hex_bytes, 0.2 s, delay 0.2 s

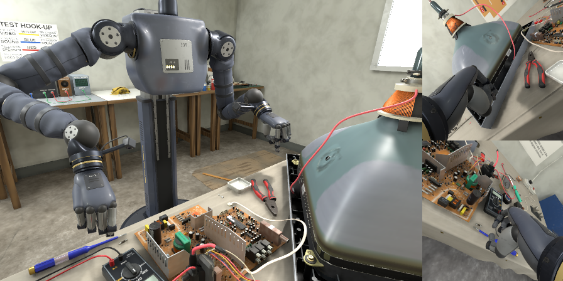R -223 372 429, -3 100 -7, 59 -4 -81, 5, tips 17 32 107, 18 62 108, 6 44 74, -10 40 66, -22 40 59. L 240 306 784, 18 95 -26, -48 32 82, 0, tips 21 -44 80, 18 -47 124, 6 -44 75, -10 -40 66, -22 -39 60. Base. Camera 1108, 1 34 94, 100 -2 0

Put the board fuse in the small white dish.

805800876800800800F17800800800800800800800800800800800800800800800800800800800800800FF9800800800800800800800800800800800800800800800800800800
